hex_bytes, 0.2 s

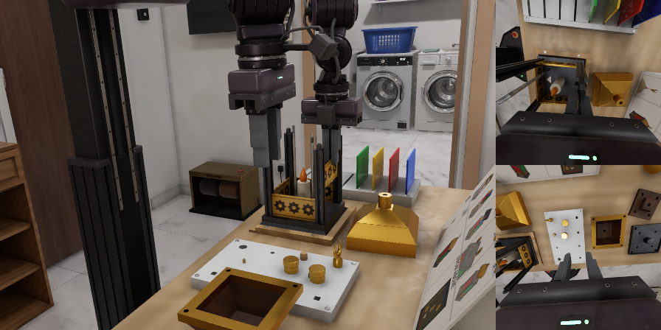R 17 169 595, 0 100 0, -47 0 -88, 28. L 154 259 861, 0 100 0, 88 0 -47, 3. Base. Camera 376, -2 29 96, 100 6 0

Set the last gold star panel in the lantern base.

800800800800800800BF980980A98C800800800FFF800800800
